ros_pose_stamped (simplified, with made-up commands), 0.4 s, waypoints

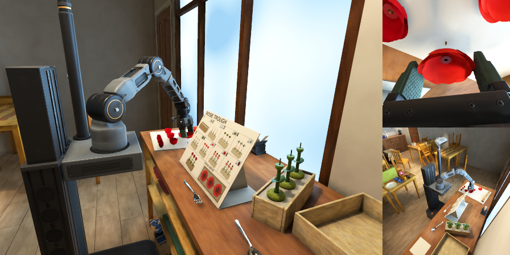R 504 304 72, 14 -15 -98, 73 68 0, 78. Base. Camera 91 -939 500, 32 90 -28, 94 -33 0
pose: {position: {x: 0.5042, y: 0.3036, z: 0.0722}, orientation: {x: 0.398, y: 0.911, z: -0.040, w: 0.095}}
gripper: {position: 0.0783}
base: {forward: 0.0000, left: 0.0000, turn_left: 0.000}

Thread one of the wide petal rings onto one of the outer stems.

pose: {position: {x: 0.5086, y: 0.2460, z: 0.1665}, orientation: {x: 0.399, y: 0.911, z: -0.041, w: 0.094}}
gripper: {position: 0.0683}
